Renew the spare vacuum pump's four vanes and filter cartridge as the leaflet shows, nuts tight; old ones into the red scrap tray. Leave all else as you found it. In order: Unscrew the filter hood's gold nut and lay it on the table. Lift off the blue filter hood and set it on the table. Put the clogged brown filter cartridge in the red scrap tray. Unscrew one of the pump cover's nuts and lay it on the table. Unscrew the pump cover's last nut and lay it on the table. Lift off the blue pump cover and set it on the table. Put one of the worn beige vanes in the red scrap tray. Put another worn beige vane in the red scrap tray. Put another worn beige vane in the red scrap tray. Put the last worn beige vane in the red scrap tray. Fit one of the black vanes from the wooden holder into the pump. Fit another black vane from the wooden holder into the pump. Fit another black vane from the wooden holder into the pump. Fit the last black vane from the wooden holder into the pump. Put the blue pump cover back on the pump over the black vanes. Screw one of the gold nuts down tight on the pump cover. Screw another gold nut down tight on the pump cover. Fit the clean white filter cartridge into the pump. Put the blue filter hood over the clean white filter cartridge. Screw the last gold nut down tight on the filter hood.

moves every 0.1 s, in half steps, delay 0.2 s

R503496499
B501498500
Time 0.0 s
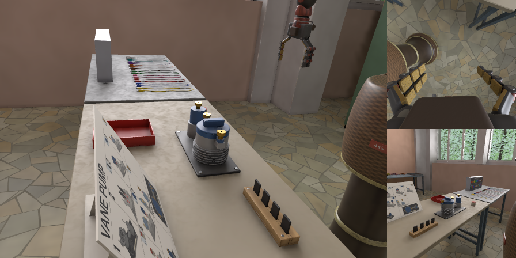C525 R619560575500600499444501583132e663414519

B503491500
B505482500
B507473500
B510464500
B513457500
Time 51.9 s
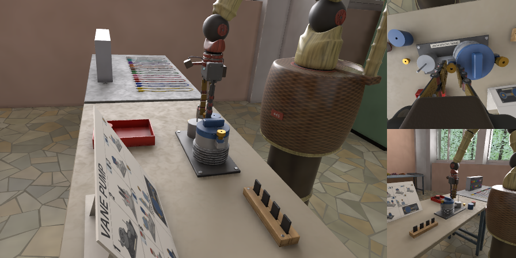C525 R519588477500600500522500403024e568429502

hold
hold
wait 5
R499498502
hold
hold
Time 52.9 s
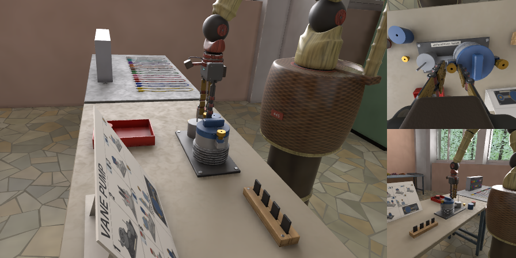C525 R519589477500600500525500403034e567429502

hold
R502496501500550500500
R502498501500600500500
R502498501500620500500
R501498503500622500500
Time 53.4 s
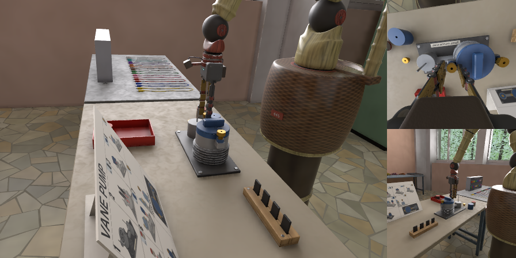C525 R519589477500600500511500401034e567429502

R501496503500622500500
R501496503498622499500
R502496501497622501500
R501498503500622500500
R501498503500622500500
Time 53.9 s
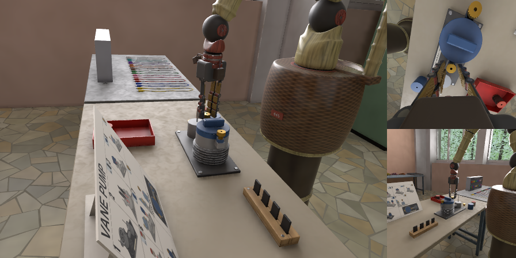C525 R519589477500600500416500446034e567429502

R502498501500622500500
R502496501498622499500
R501496503498624499500
R501496503498624499500
R501498503500622500500
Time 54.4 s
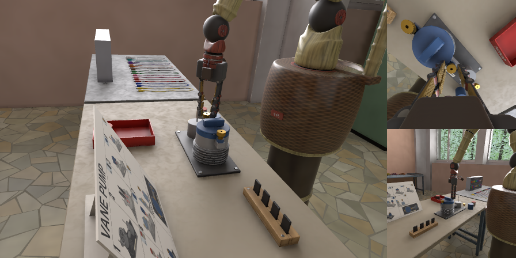C525 R519589477500600500415500552034e567429502

R501498503500622500500
R502496501498622499500
R502496501498622499500
R501496503498622499500
R501498503500622500500
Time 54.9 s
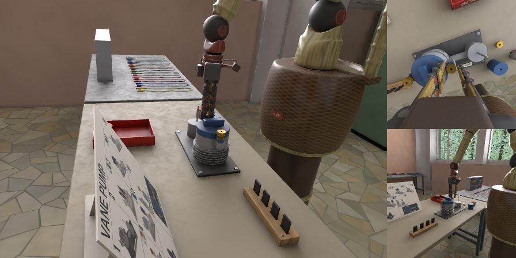C525 R519589477500600500511500599034e567429502

R501498503500612500466
R502498501500572500500
R502496501500528500500
hold
hold
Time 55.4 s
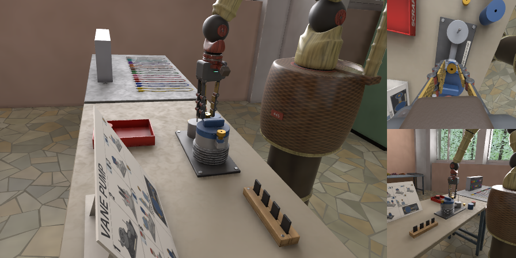C525 R519589477500600500588500547034e567429502

hold
hold
hold
hold
R499498502499450502500
